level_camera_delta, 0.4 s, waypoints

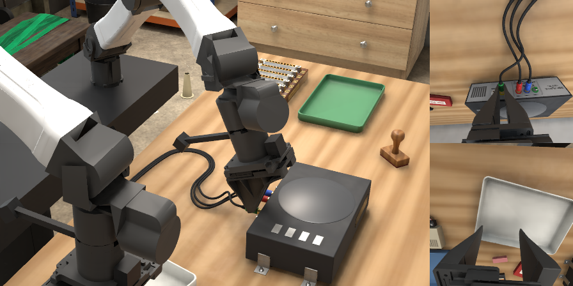R -179 664 676, -5 100 3, 48 0 88, 75. L 61 696 936, 35 92 -18, 43 1 90, 10. Camera 1545, 0 53 85, 100 0 0

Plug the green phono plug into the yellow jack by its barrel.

R500500500 L503500498499500499490
